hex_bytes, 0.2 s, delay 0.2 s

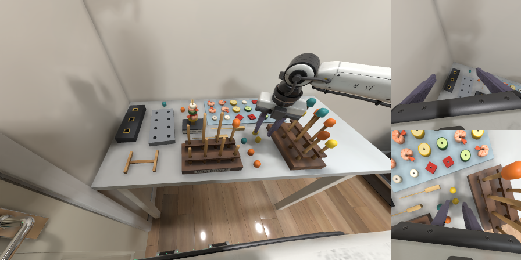R 275 392 354, 6 99 12, 91 -1 -40, 40. L -216 -23 441, -30 82 49, 85 0 52, 128. Camera 460, 0 74 68, 100 0 0

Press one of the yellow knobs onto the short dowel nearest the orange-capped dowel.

800800800800800800B0B800800800800800800000
